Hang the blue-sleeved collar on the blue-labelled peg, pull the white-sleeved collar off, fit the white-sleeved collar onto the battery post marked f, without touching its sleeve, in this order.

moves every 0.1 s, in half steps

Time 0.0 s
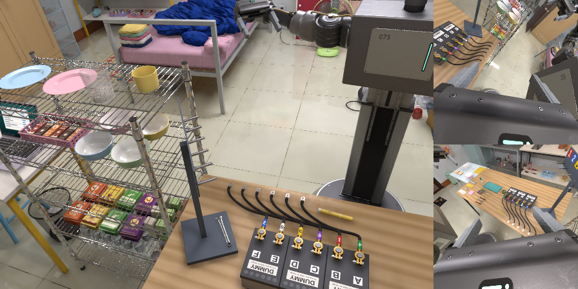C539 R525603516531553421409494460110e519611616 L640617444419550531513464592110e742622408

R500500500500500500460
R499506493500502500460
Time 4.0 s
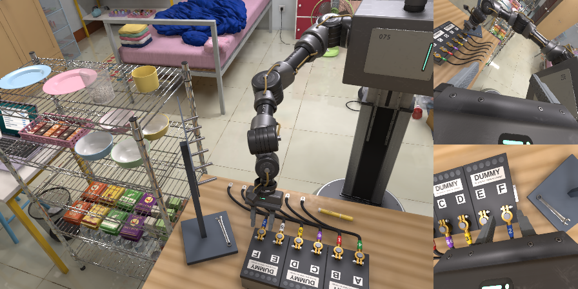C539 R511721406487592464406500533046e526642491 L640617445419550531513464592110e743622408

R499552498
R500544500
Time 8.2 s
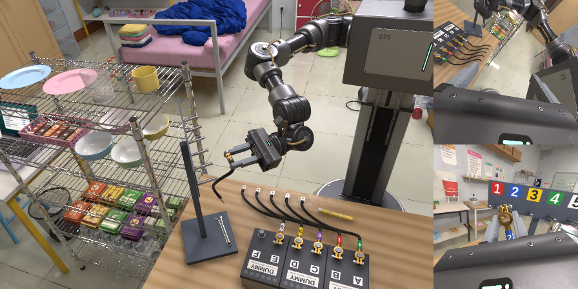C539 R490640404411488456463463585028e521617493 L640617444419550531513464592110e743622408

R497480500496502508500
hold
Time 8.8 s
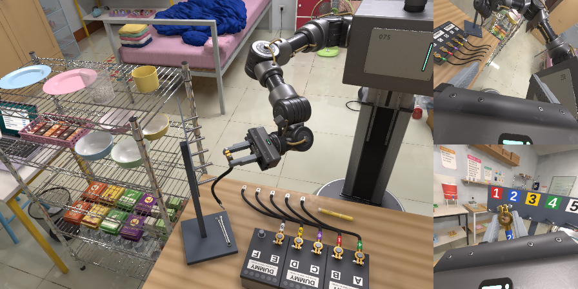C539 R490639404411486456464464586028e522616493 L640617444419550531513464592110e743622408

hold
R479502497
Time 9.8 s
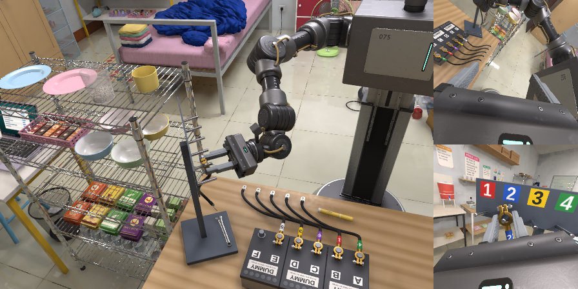C539 R474641400411486457464464586028e525612490 L640617444419550531513464592110e743622408

R476510494
R486506499
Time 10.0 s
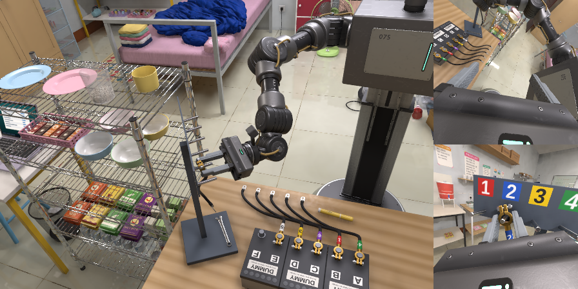C539 R471642399411486457464464586028e525612489 L640617444419550531513464592110e743622408

hold
hold
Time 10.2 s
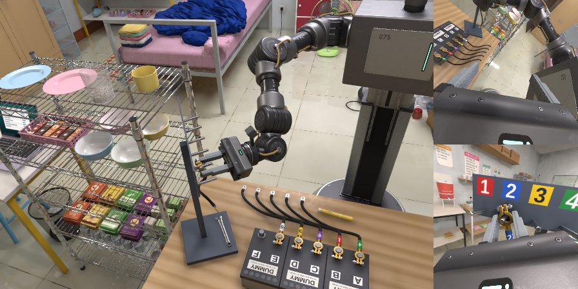C539 R471642399411486457464464586028e525612489 L640617444419550531513464592110e743622408

hold
hold
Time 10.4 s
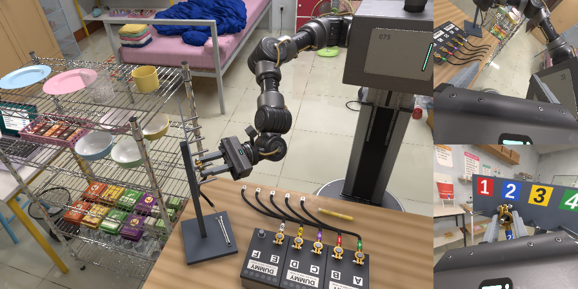C539 R471642400411486457464464586028e525612489 L640617444419550531513464592110e743622408

hold
hold
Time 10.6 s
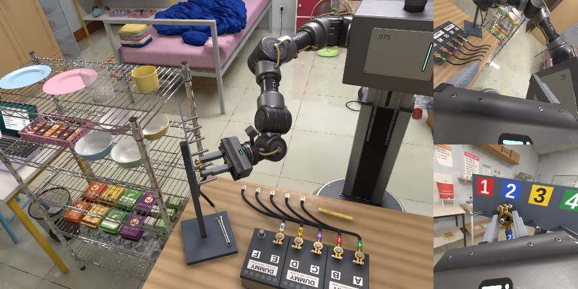C539 R471642400411486457464464586028e525612489 L640617444419550531513464592110e743622408

hold
hold
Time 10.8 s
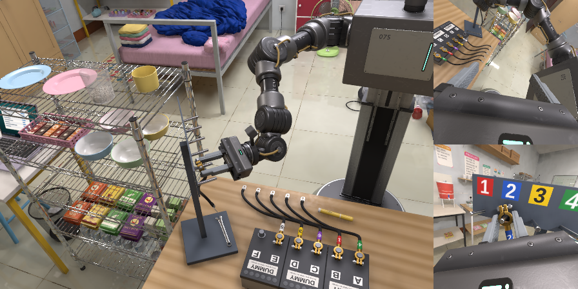C539 R471642400411486457464464586028e525612489 L640617444419550531513464592110e743622408

hold
hold
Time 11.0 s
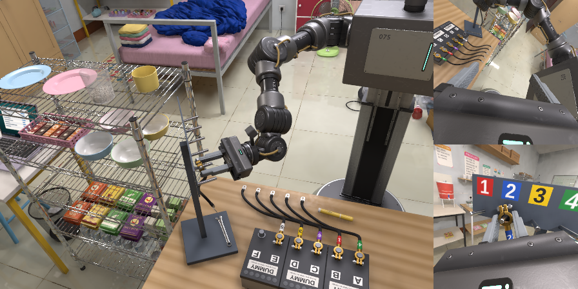C539 R471642400411486457464464586028e525612489 L640617444419550531513464592110e743622408

hold
hold
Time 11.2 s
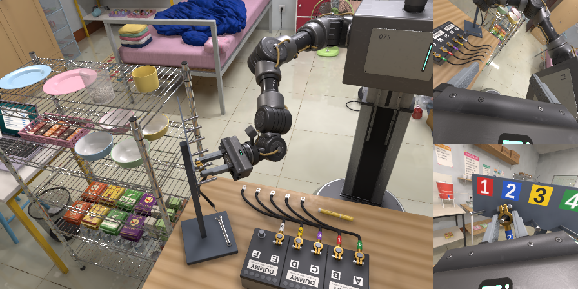C539 R471642400411486457464464586028e525612489 L640617444419550531513464592110e743622408

hold
R500500500500500500518
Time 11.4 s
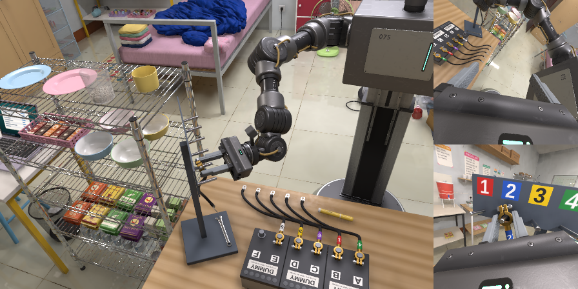C539 R471642400411486457464464586028e525612489 L640617444419550531513464592110e743622408

hold
hold
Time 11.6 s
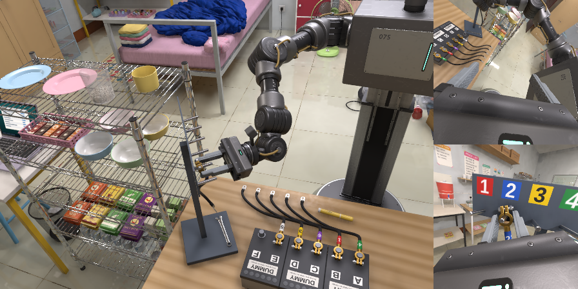C539 R471642400411486457464464586038e525613489 L640617444419550531513464592110e743622408

hold
hold
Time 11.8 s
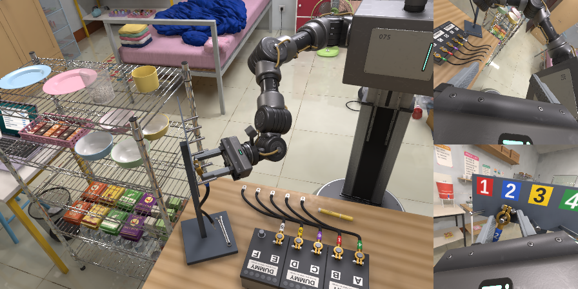C539 R471642400411486457464464586046e525613489 L640617444419550531513464592110e743622408

hold
R511498501
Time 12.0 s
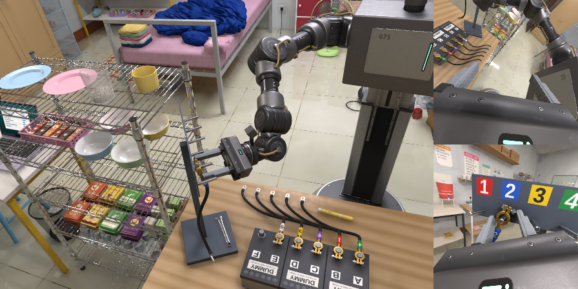C539 R471642400411486457464464586046e525613489 L640617445419550531513464592110e743622408

R536496506
R564494511
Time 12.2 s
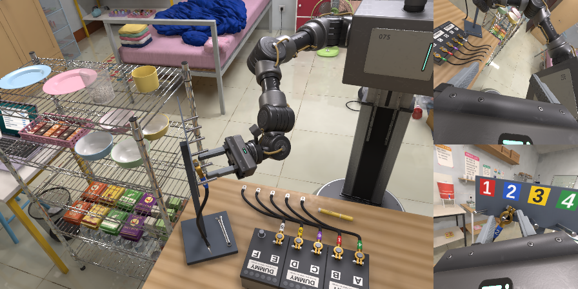C539 R476642401411486457464463586046e525612490 L640617444419550531513464592110e743622408

R582498517503500497500
R581512516505496491500
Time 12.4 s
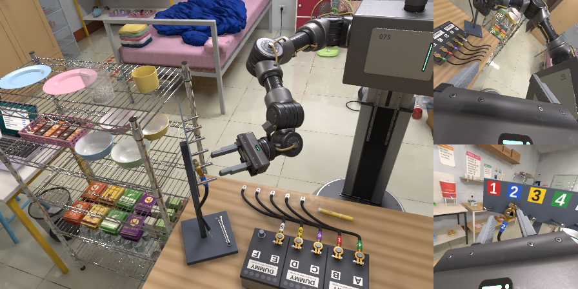C539 R485642402411488456463463585046e523614491 L640617444419550531513464592110e743622408

R562538508513492481500
R545564501518490475500
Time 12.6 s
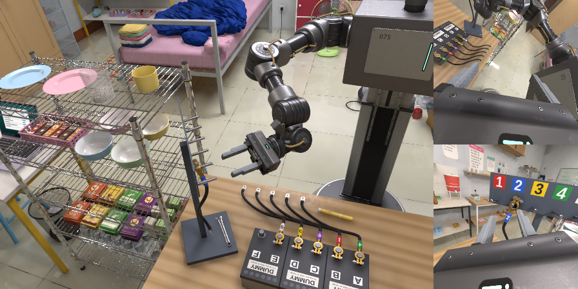C539 R491647403412498453457462582046e521617493 L640617445419550531513464592110e743622408

R536576496520488471500
R532578494518488469500
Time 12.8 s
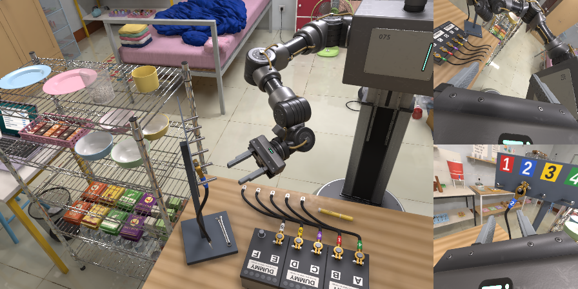C539 R494655402415510449449461577046e520622494 L640617444419550531513464592110e743622408

R533576496520488468500
R534576497521488469500
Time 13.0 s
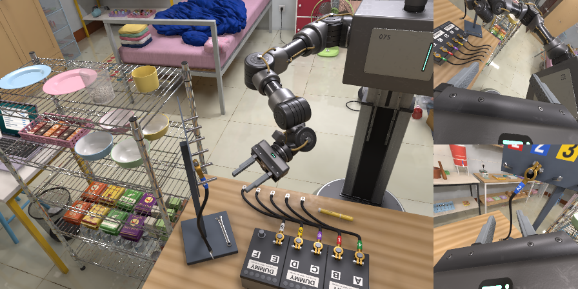C539 R497661402417521447444462573046e519626495 L640617444419550531513464592110e743622408

R534574497521486469500
R534576497520486468500
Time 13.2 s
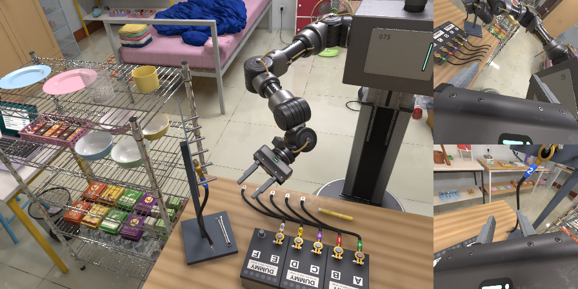C539 R500669402423533446436463568046e519630495 L640617444419550531513464592110e743622408

R534576497520488468500
R534576497521488469500
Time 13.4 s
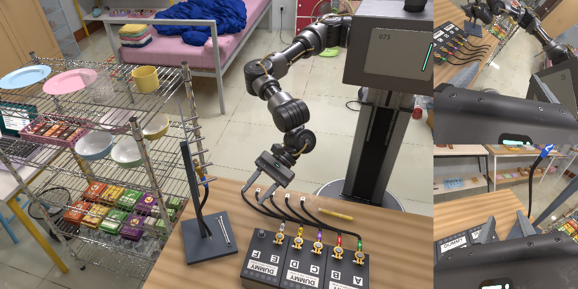C539 R505679401432549445428467561046e519633496 L640617444419550531513464592110e743622408

R536574499520488471500
R536574499518488469500
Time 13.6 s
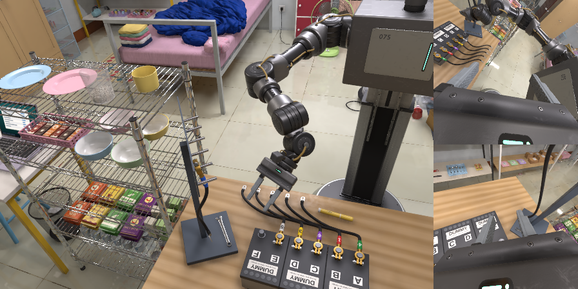C539 R508685401438557446423470557046e520635495 L640617444419550531513464592110e743622408

R537572500520486468500
R535574502521486469500
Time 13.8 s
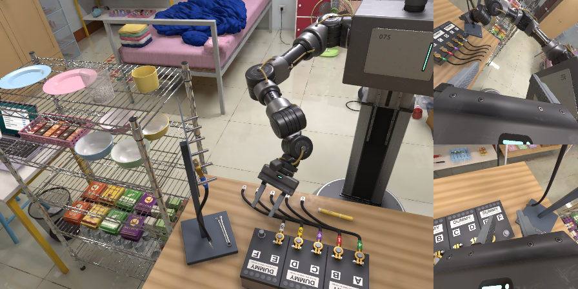C539 R511692401447567448418475551046e521637495 L640617444419550531513464592110e743622408

R537572500521488469500
R538572502521488469500
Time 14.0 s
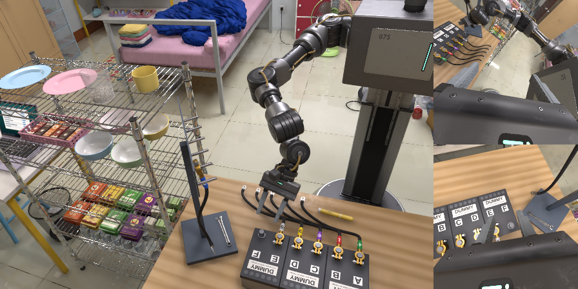C539 R515700401457576451413481546046e523639493 L640617445419550531513464592110e743622408

R538570502520488468500
R537568500518488469500
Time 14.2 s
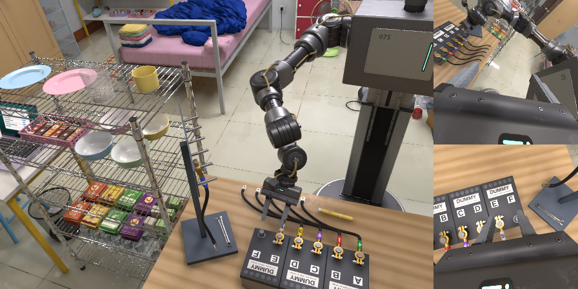C539 R519707401469584455409488540046e525641492 L640617444419550531513464592110e743622408

R533560502517488473500
R527548501513490478500
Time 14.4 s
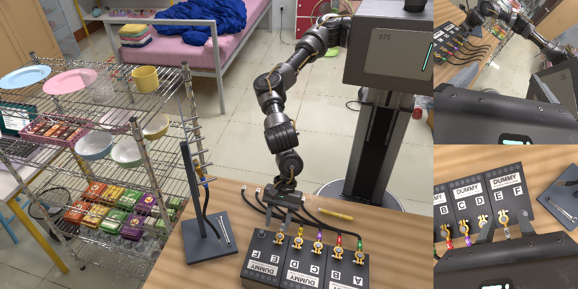C539 R523714401479589459407495536046e528643489 L640617444419550531513464592110e743622408

R518534503510494487500
R513520503506496492500
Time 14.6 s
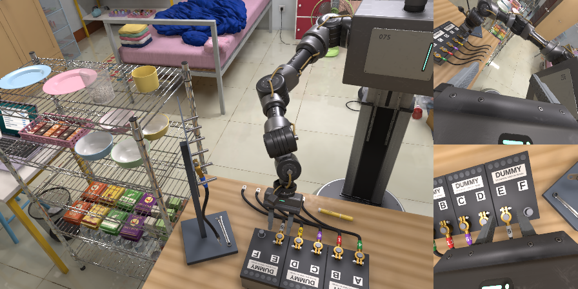C539 R525719401486592463406499533046e530644488 L640617444419550531513464592110e743622408

R504508502
R501502502500500497500
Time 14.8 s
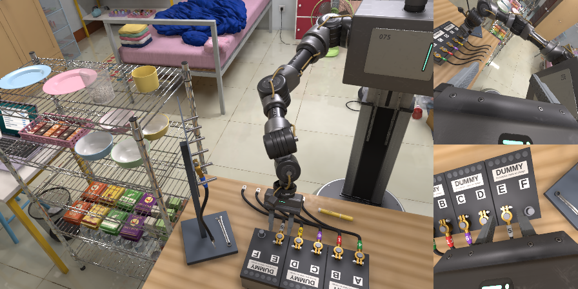C539 R525719401487592464406500533046e531644487 L640617444419550531513464592110e743622408

R500500500
hold
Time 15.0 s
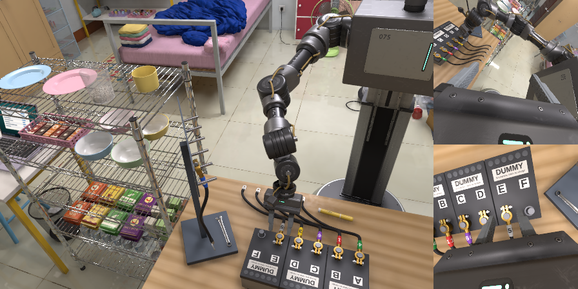C539 R525719402488592463406501533046e531644487 L640617444419550531513464592110e743622408

hold
hold
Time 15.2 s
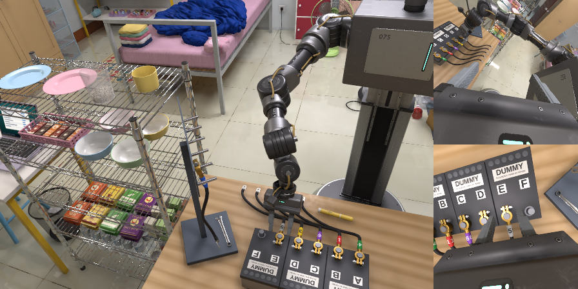C539 R525719401488592463406500533046e531644487 L640617444419550531513464592110e743622408

hold
hold
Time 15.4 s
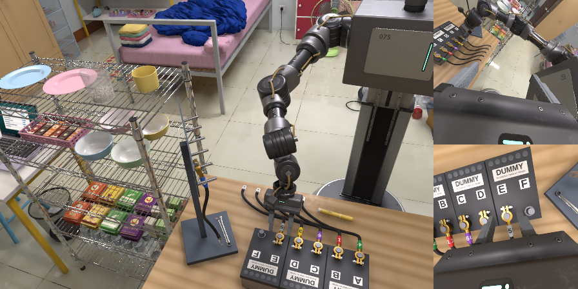C539 R525719401488592463406500533046e531644487 L640617444419550531513464592110e743622408

R500516500
R499534498
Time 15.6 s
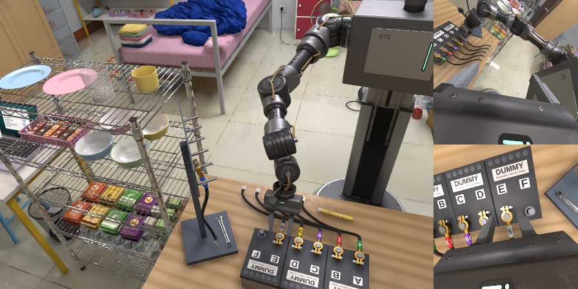C539 R525721401488592464406500533046e531645487 L640617445419550531513464592110e743622408

R500540500
R499534498
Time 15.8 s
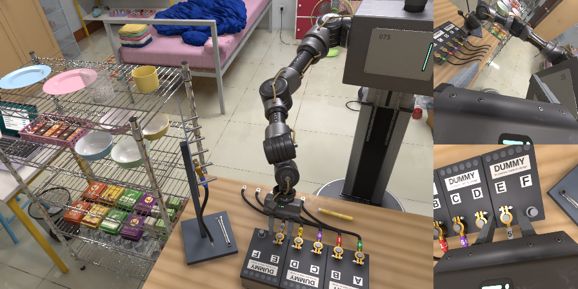C539 R525725401488592464406500533046e532647486 L640617444419550531513464592110e743622408

R500532500
R501528502
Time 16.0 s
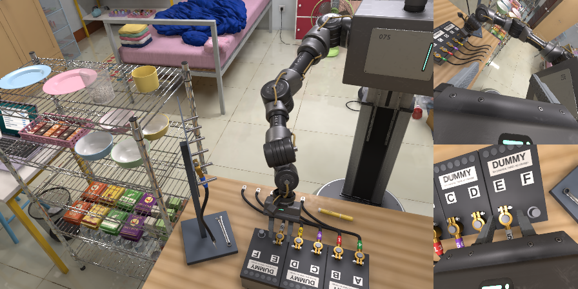C539 R525729401488592464406500533046e533649486 L640617444419550531513464592110e743622408

R500516500
R500508500
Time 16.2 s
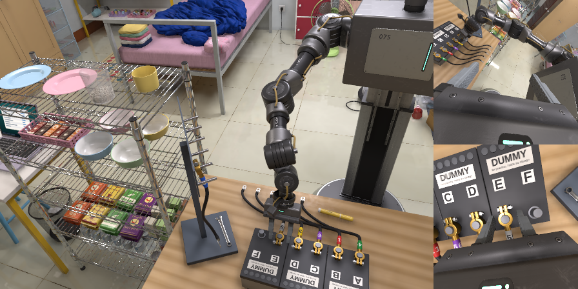C539 R525730401488592463406500533046e534650486 L640617444419550531513464592110e743622408

hold
hold
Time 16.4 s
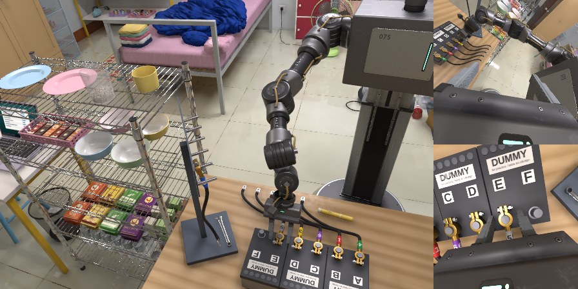C539 R525730401488592463406500533046e534650486 L640617444419550531513464592110e743622408

hold
R498500501500500500460
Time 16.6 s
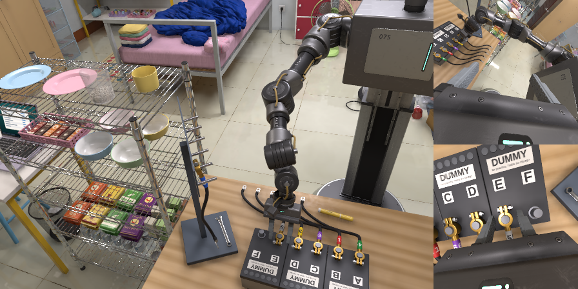C539 R525730401488592463406500533046e534650486 L640617444419550531513464592110e743622408

R500500500500500500460
R500500500500500500460
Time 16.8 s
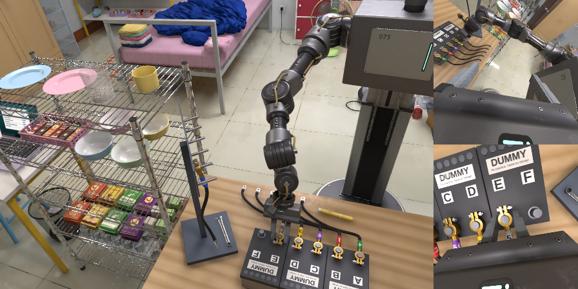C539 R525730401487592463406500533029e534650486 L640617444419550531513464592110e743622408

R501500502500500500470
hold
